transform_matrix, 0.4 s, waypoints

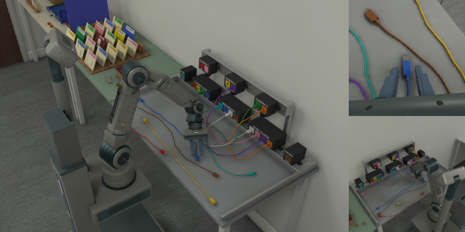R 407 -147 27, -23 -45 -86, -90 44 1, 28. Base. Camera -366 -1210 1279, 41 67 -62, 84 -54 -2
matrix: -0.375 -0.898 -0.231 0.407 -0.776 0.440 -0.452 -0.147 0.507 0.010 -0.862 0.027; gripper: 0.028
base: 0.000 0.000 0.000

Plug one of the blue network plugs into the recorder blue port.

matrix: -0.374 -0.898 -0.230 0.405 -0.776 0.440 -0.452 -0.150 0.507 0.010 -0.862 0.015
